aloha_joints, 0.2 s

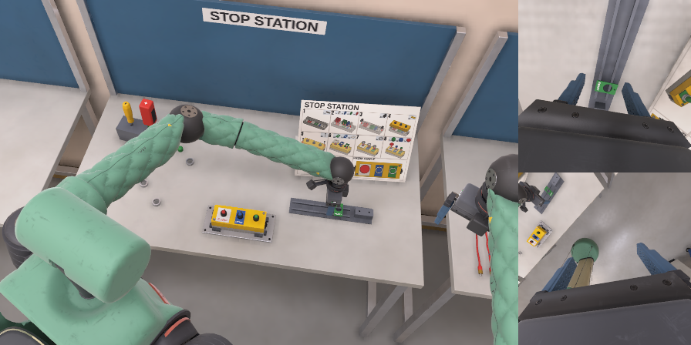R joints 129 75 -97 107 -71 116 -144, 605 -533 647, 0 0 -100, 0 -100 0, 110. L joints 77 8 -98 74 -100 78 7, 820 -165 74, -1 0 -100, 88 48 -1, 67. Torso joints 838. Base. Camera 1 -429 1525, 45 31 -84, 59 -80 2
[1.348, 0.132, -1.706, 1.287, -1.739, 1.353, 0.114, 0.61, 2.247, 1.311, -1.691, 1.865, -1.237, 2.021, -2.521, 1.00, 0.838, 0.000, 0.000, 0.000]

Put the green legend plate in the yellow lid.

[1.329, 0.065, -1.706, 1.163, -1.744, 1.331, 0.069, 0.61, 2.248, 1.310, -1.690, 1.866, -1.236, 2.021, -2.519, 1.00, 0.838, 0.000, 0.000, 0.000]
